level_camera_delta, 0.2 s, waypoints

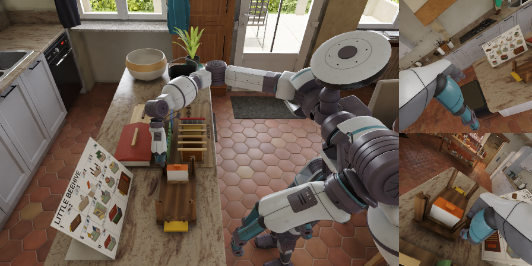R -159 905 821, 1 100 -1, 0 -1 -100, 5, tips 21 41 152, 24 76 154, 9 56 79. L 155 494 248, 0 100 0, 99 0 14, 119, tips 21 14 152, 30 -130 154, 6 -130 154. Base. Camera 1986, 1 66 75, 100 -2 0

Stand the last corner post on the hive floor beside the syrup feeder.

R501520501501500499495t506535485i507464483m500499500 L499501500500500500500 B500501500
